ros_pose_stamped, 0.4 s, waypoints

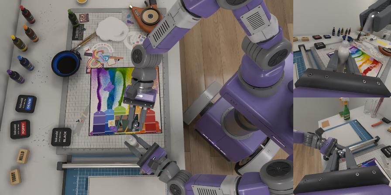R 487 -302 1013, 68 45 -58, 55 -84 -1, 24. L 528 -289 911, 6 -98 -19, -100 -6 0, 27. Camera 572 -166 1826, -21 -21 -96, -70 71 0
right_pose: {position: {x: 0.4871, y: -0.3022, z: 1.0128}, orientation: {x: -0.852, y: -0.252, z: -0.439, w: 0.137}}
right_gripper: {position: 0.0239}
left_pose: {position: {x: 0.5280, y: -0.2890, z: 0.9114}, orientation: {x: 0.561, y: -0.528, z: 0.464, w: 0.437}}
left_gripper: {position: 0.0265}

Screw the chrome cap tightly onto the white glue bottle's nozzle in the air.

right_pose: {position: {x: 0.4933, y: -0.3020, z: 1.0127}, orientation: {x: -0.850, y: -0.252, z: -0.440, w: 0.144}}
right_gripper: {position: 0.0185}
left_pose: {position: {x: 0.5281, y: -0.2889, z: 0.9116}, orientation: {x: 0.561, y: -0.528, z: 0.464, w: 0.437}}
left_gripper: {position: 0.0005}
